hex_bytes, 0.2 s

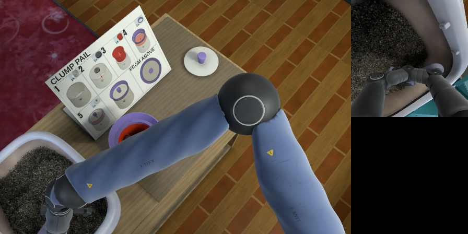R -361 1063 87, -30 92 -25, 5 -25 -97, 0, tips 0 -3 166, 15 -25 120, -15 32 178. Base. Camera 1173, 0 92 40, 100 0 0

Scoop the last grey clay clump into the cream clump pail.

7B67717F28CE68A79DFFF800800800800800800800800800800800800
